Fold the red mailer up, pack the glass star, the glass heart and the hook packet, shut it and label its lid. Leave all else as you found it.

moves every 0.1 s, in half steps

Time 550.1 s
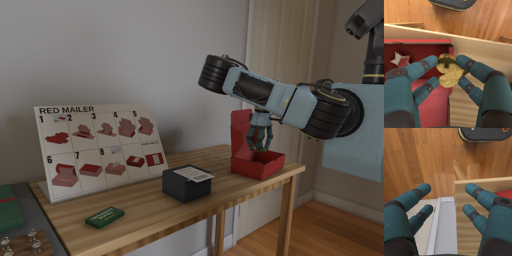C510 R642553533500600500421499439048t519468631i519532631m481531631r481468631e716512518 L565557486500600500435500424024t520519630i519478630m481480630r481524630e517493427

Li505518493m505516494r505480493
Li505518493m505516494r505480493
Li505518493m505516494r505480493
L498500496i505518493m505516494r505480493
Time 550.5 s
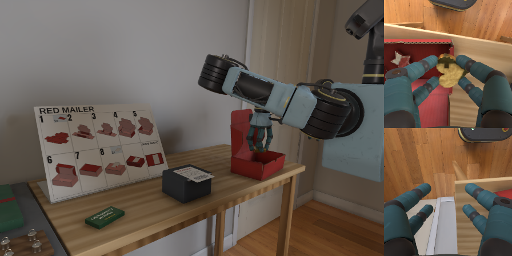C510 R642553533500600500421499439048t519468631i519532631m481531631r481468631e716512518 L565557487500600500435500424024t520519630i519478630m481480630r481524630e517493427

Li505518493m505516494r505480493
Li505518493m505516494r505480493
Li505518493m505516494r505480493
Li505518493m505516494r505480493
Li505518493m505516494r505480493
Li505518493m506516494r505480493
L508502521i505518493m506516494r505480493
L520508555i505518493m506516494r505480493
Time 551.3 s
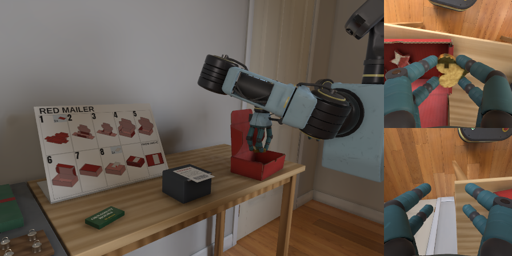C510 R642553533500600500421499439048t519468631i519532631m481531631r481468631e716512518 L565557487500600500435500424024t520519630i519478630m481480630r481524630e517493428

L531518584500498500500i505518493m506516494r505480493
L534526598i506518493m506516494r505480493
L523546582i506518493m506516494r506480493
L506572556i506518493m506516494r506480492e530536548
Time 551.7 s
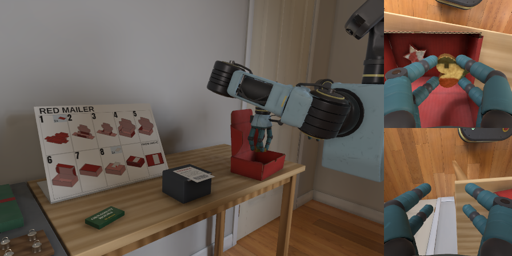C510 R642553533500600500421499439048t519468631i519532631m481531631r481468631e716512518 L569560500500600499436499423024t520519630i519478630m481480630r481524630e525496440

L496594526i506518493m506516494r506480492e512542527
L493606511i506518493m506516494r506480493e503546516
L494594502i506518493m506516494r506480493e501546512
L498572498i506518493m506516494r506480493e501536508
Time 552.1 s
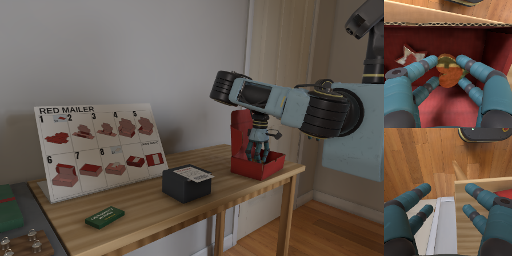C510 R642553533500600500421499439048t519468631i519532631m481531631r481468631e716512518 L569575505500600499436499423024t520519630i519478630m481480630r481524630e527503444

L498546496i506518493m506516494r506479493e500520504
L500526496t499492498i503517494m503514495r503481494
L500514498t499497499i502508498m502507498r502491498
L500506498t500501500i500499500m500499500r500501500
